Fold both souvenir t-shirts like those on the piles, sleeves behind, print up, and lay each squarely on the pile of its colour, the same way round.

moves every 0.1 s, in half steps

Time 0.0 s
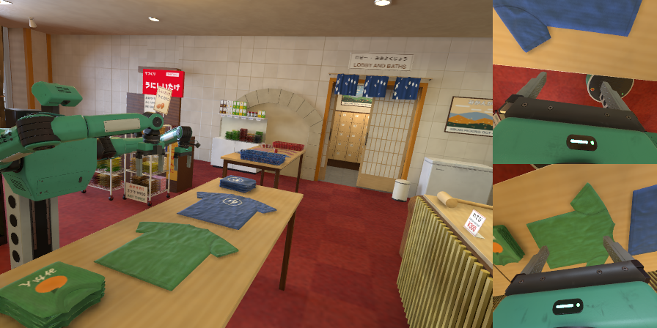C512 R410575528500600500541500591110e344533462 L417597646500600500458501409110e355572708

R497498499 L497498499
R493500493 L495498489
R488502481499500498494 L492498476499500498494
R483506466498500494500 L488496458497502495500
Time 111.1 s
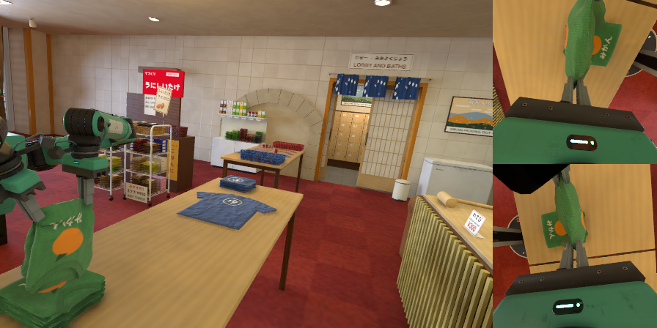C512 R391572396514591539594500466007e302554343 L402573428500600500406500533007e383533517

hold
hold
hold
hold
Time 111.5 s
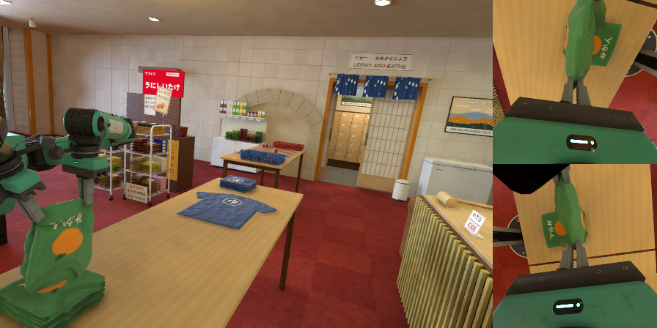C512 R391572396514591539594500466007e302554343 L402573428500600500406500533007e383533517

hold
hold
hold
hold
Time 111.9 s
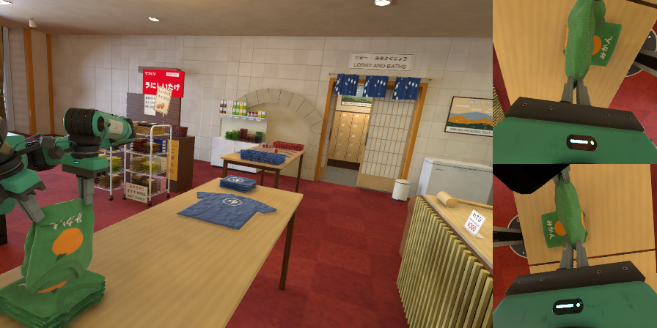C512 R391572396514591539594500466007e302554343 L402573428500600500406500533007e383533517

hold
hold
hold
R507498500 L507498500
R516500499 L518500498
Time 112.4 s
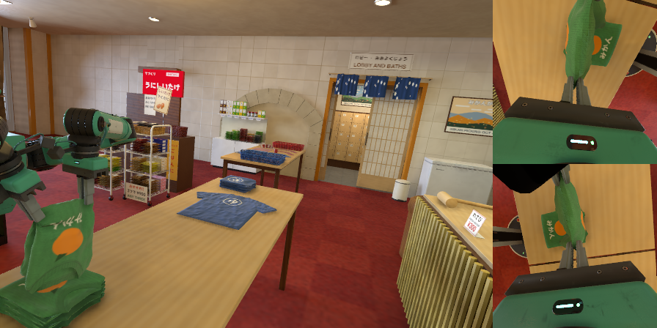C512 R391572396514591539594500466007e303554344 L402573428500600500406500533007e383533517

R529502498 L529502498
R537504495 L538504497
R542508495 L542508495
R542510495 L541510493
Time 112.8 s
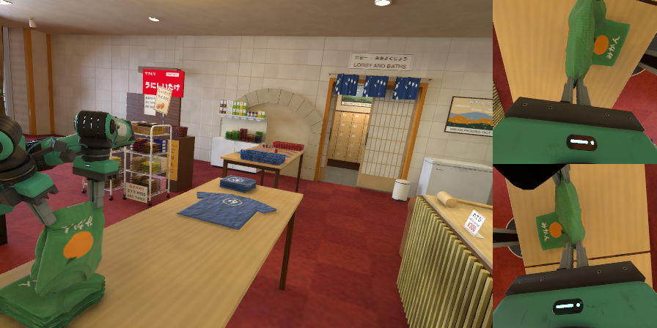C512 R399573395514591539594500467007e308554349 L410575426500600500406500533007e383535514

R537512495 L536512494
R532514494 L535516495
R531520492 L531520492
R528528492 L528526492e497514476
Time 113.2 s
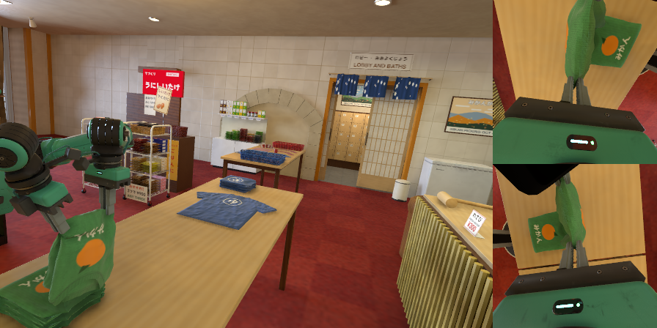C512 R408577393513591539594500467007e313555354 L418579425500600500406500533007e383538509

R525536491 L526536493
R522540493 L522542493
R516538495 L515540493
R506532498 L506532498
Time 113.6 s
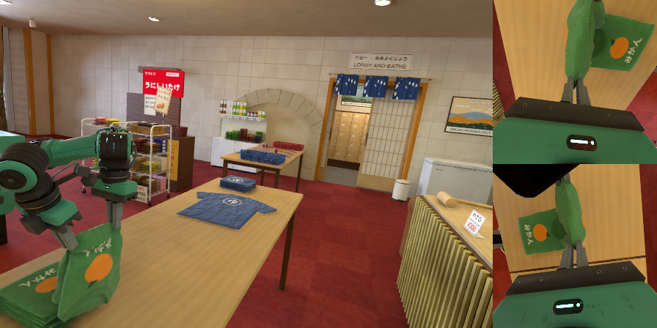C512 R413586391514591539594500466007e316559356 L424587423500600500406500533007e384543506

R490522504498500497500 L492522505498500497500
R476514508497500495500 L478512509497500495500
R462508515497500492500 L462508515497500492500
R452508518497500492500 L454506517497500492500e507494538
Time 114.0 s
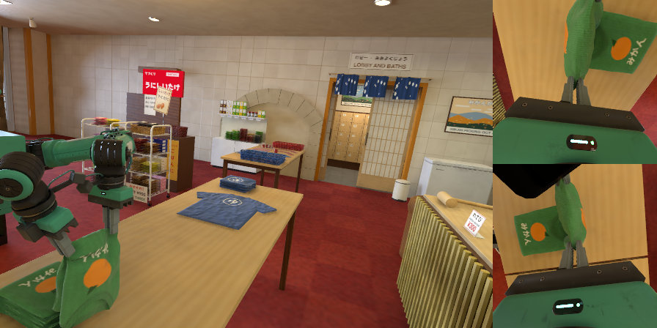C512 R409590393517591537594496466007e312562351 L420592424503600499406504533007e385544512

R448508519496500490500 L451508519496500490500e506490539
R449508520498500489500 L449508520496500490500
R452510518499500491500 L453510520497500492500
R456512516497500492500 L459510517497500492500
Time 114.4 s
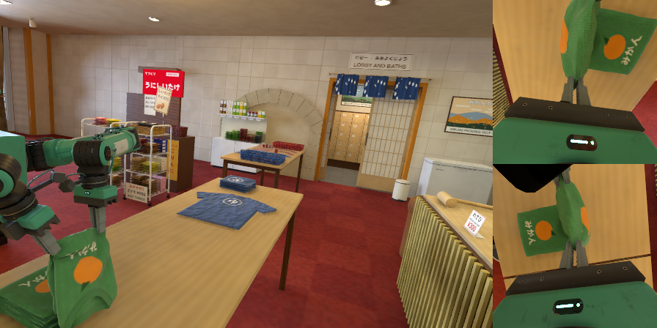C512 R398592397524591535593489466007e302565342 L410594428510599496406511533007e387542521

R460514516497500492500 L459514514497500492500
R460514516497498492500 L460514516497500492500
R464514514497498492500 L462514515497500492500
R465512512497500492500 L468512513496500493500e501496516
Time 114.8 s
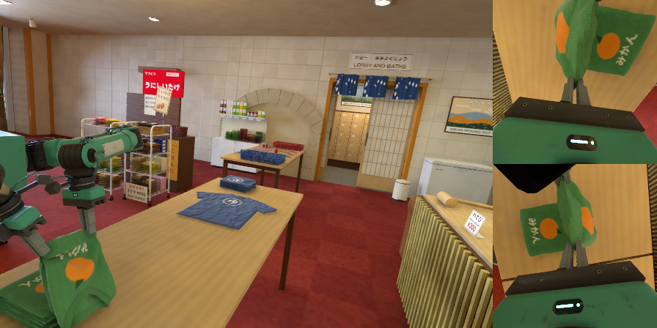C512 R390596399529590533593482467007e295567337 L401597431517598494407518533007e387541526

R473510510 L474510512497500495500
R481506507499500498500 L482506509
L492504505
R497500502 L497500502500500500500
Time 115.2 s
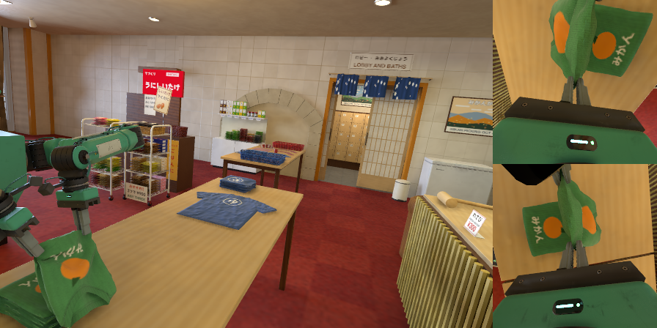C512 R386597401531589532592479467007e292568335 L398599432519598493408520533007e387540528

hold
hold
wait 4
R498498501499500498500
hold
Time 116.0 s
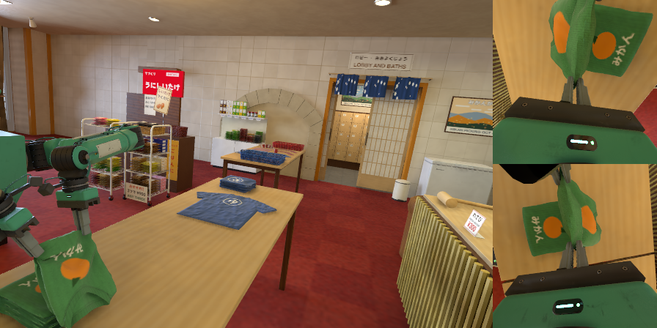C512 R386597401532589532592479467007e292568335 L397599432519598493408520533007e387540528

hold
hold
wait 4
R492502505499500498500 L492504505498500497500
R482508509500500496500 L484510508498500494500
